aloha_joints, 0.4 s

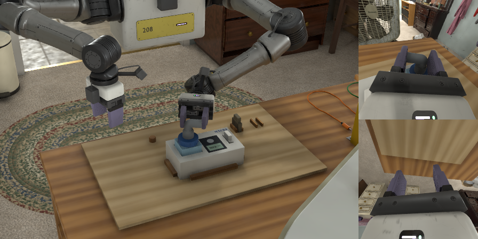R joints 120 54 -123 103 -74 78 114, 517 -329 186, 0 0 -100, 95 31 0, 63. L joints 89 10 -114 101 -19 -65 -64, 581 -116 156, 86 -51 2, -51 -86 0, 46. Torso joints 450. Base. Camera 1638 -592 883, -78 32 -53, 38 92 0
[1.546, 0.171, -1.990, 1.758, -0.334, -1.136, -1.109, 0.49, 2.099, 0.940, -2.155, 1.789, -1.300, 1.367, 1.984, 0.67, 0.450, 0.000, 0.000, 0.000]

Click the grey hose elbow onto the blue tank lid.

[1.532, 0.171, -1.997, 1.757, -0.344, -1.141, -1.107, 0.38, 2.100, 0.941, -2.155, 1.792, -1.300, 1.368, 1.985, 0.67, 0.450, 0.000, 0.000, 0.000]
